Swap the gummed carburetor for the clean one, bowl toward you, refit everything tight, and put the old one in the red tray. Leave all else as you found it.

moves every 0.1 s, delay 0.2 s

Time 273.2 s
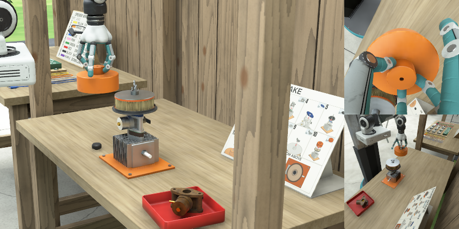C516 R438589702499600501598500521042t500472646i591470644m517524646r483524646l410471645e379457654

R538468458
R539471457
R538478458
R536486459
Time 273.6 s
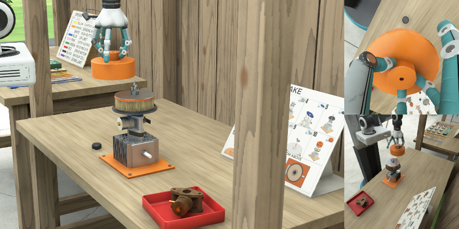C516 R453575684499600501598500521042t500472646i590471645m517524646r483524646l410471645e376456648

R528503468
R517522481
R507531492
R502530498
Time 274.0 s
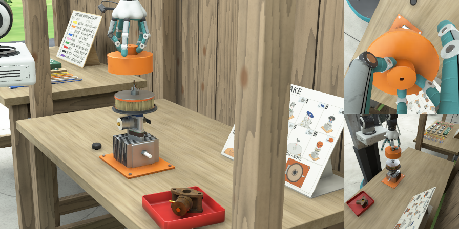C516 R467573669499600501598500521042t500472646i590471645m517524646r483524646l410471645e384457649

R500523499
R499516499
R499509499
hold
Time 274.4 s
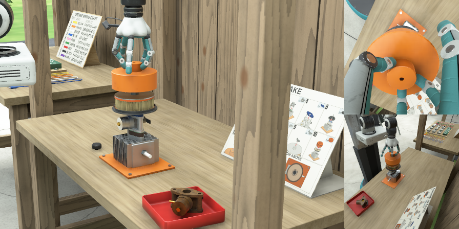C516 R468584668499600500598501521042t500472646i590471645m517524646r483524646l410471645e390459650

hold
hold
R499499499
R499500499
R499501499
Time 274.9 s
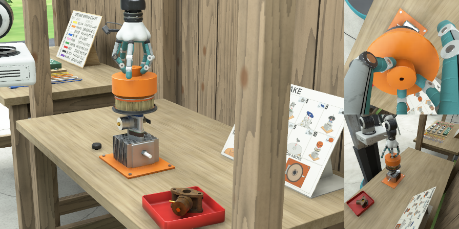C516 R468587668500600500598500521042t500472646i590471645m517524646r483524646l410471645e392459650

R499503499
R499504499
R499504499
R499504499
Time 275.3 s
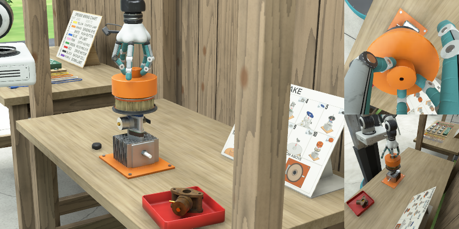C516 R468588668500600500598500521042t500472646i590471645m517524646r483524646l410471645e392460650

R499504499
R499504499
R499504499
R499504499
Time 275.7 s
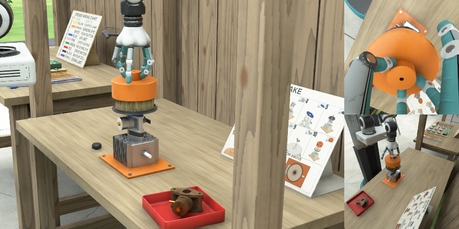C516 R468591668500600500598500521042t500472646i590471645m517524646r483524646l410471645e394460651

R500503499
R500503499
R499504499
R499504499
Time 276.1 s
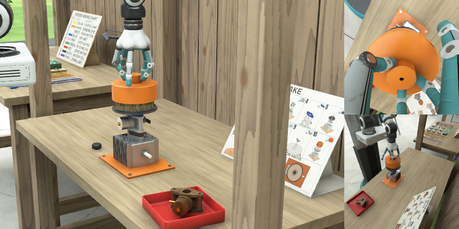C516 R468593668500600500598500521042t500472646i590471645m517524646r483524646l410471645e396461651

R499504499
R499504499
R499504499
R499504499
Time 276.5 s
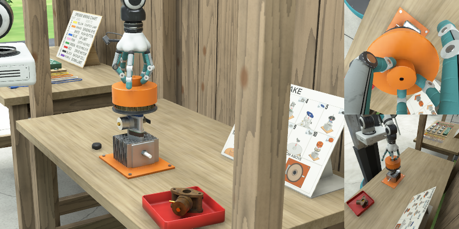C516 R468595668500600500598500521042t500472646i590471645m517524646r483524646l410471645e397461652

R499504499
R499504499
R499504499
R499504499
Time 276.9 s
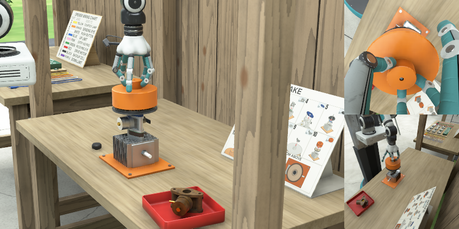C516 R468598668500600500598500521042t500472646i590471645m517524646r483524646l410471645e399462652

R499504499
R499503498
R499503498
R499502499
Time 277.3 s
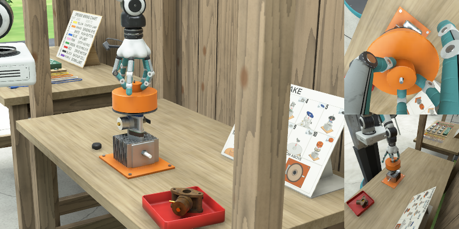C516 R468600668500600500598500521042t500472646i590471645m517524646r483524646l410471645e400462652

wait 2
R499501499t500510496m495492497r505492497
Rt500502499m499498499r501498499
R499500499500501500500t500499500m500501500r500501500
Rm500501500r500501500
R499499499500501500500t500499500m500501500r500501500
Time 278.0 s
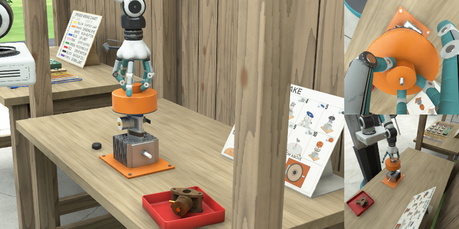C516 R468601668500600500598500521043t500471646i590471645m517524646r483524646l410471645e401463652

R499498499m501501500r499501500
R499495499t500496500m502503500r497503500
R499491499t500492500i510497495m505506500r495506500l491497495
R499483499t500492500i515495491l487496492
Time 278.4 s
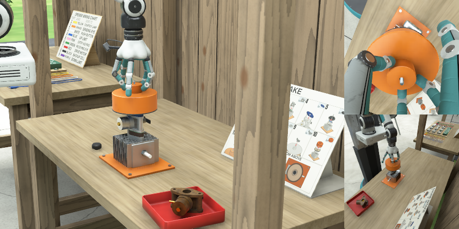C516 R468600668500600500598500519047t500469646i590471645m518526647r482526646l410471645e401463652

R499476500500499499500i517494488l485495491
R497471502500491500500i513496490m502502500l487496491
R493471504500480500500i509497492l489496491
R487480510500470500500i506498495l494498495
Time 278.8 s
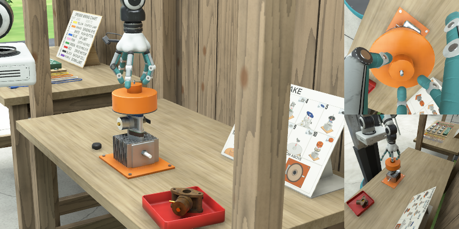C516 R467592669500600500598500522062t500461646i604466636m523531647r477532646l396466637e393460651

R481491516500463500500
R479499519500461501500l496499496
R479504519500461501500l498499498
R479509518501460500500
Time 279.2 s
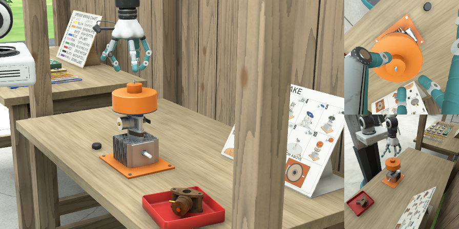C516 R461585674500600500576500565063t500461646i612463629m524532647r477532646l389464631e385458651

R479511518501460500500
R480513517500461500500
R481515516500461500500
R482518516500462501500
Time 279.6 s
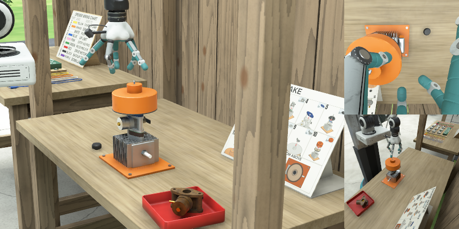C516 R452589683500600500524500597063t500461646i612463629m524532647r477532646l387463629e384458653

R480523517501465501500
R477534521501479500500
R474545523501493500500
R475552521
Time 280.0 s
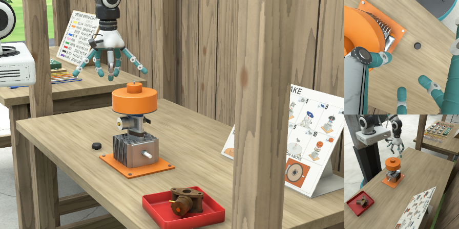C516 R445597690499600500474500597063t500461646i612463629m524532647r477532646l387463629e387459656

R480555517
R485554512
R489550508
R493544505
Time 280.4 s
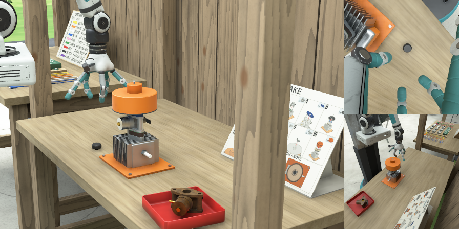C516 R435620700499600500468500595063t500461646i612463629m524532647r477532646l387463629e399466671

R496538502
R498531500
R498524500
R499513499
